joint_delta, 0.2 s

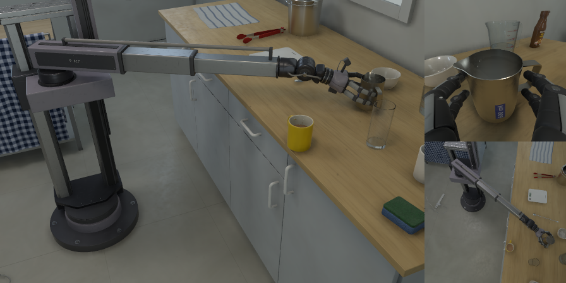R joints -57 267 296 6 -18 84, 746 1070 63, 50 81 -31, 85 -52 0, 100, tips 18 -58 147, 18 58 147, -18 58 147, -18 -58 147. Torso joints 670. Camera 1824 69 792, -78 28 -56, 36 93 -4

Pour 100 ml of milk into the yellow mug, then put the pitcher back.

R501488488502500498501t500499500i500501500m500501500r500500500
